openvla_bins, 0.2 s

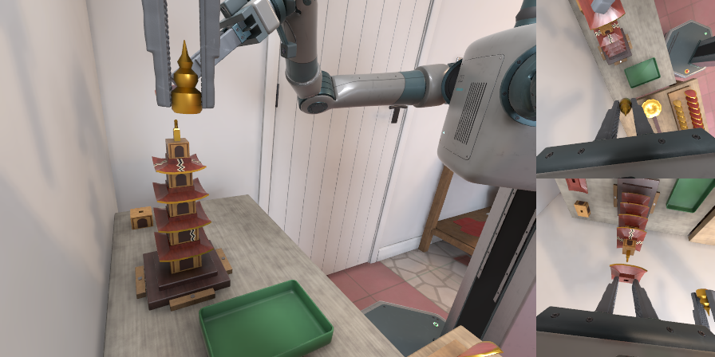R -140 -160 427, -73 68 -10, 44 35 -83, 31. L -76 -79 247, -6 94 35, 97 -2 24, 26. Base. Camera 396, 6 -93 -35

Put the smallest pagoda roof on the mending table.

158 122 131 128 128 128 42 128 128 128 128 128 128 1 128 128 128
